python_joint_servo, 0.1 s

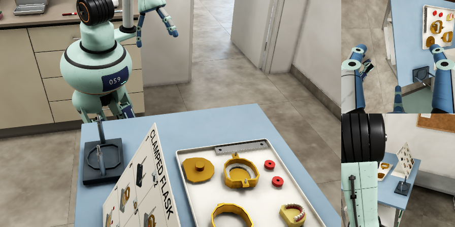R joints -1 -16 131 0 33 67, 376 3 276, 41 0 -91, 37 -92 16, 142, tips 0 -82 147, 71 41 147, -71 41 147. Torso joints 287. Base. Camera 1126 -687 693, -58 56 -59, 70 71 -1
arm.servo_j([-0.011, -0.272, 2.287, -0.006, 0.574, 1.172])
arm.gripper.move(0.142)
arm.move_thumb(0.000, -0.082, 0.147)
arm.move_index(0.071, 0.041, 0.147)
arm.move_middle(-0.071, 0.041, 0.147)
torso.move(0.287)
base.move(0.000, 0.000, 0.000)

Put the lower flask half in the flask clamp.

arm.servo_j([-0.012, -0.271, 2.286, -0.009, 0.574, 1.175])
base.move(0.007, 0.032, -0.051)
